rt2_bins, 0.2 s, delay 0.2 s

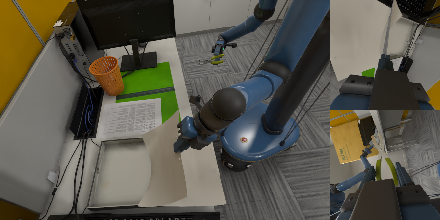R 305 -137 735, 24 97 -1, -5 0 -100, 60. L 457 576 918, 55 10 -83, 81 15 56, 2. Base. Camera 402 849 1436, 18 -62 -76, -98 -14 -11

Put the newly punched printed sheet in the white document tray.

0 128 128 128 128 128 128 95 111 125 114 131 111 128 254 128 128 128
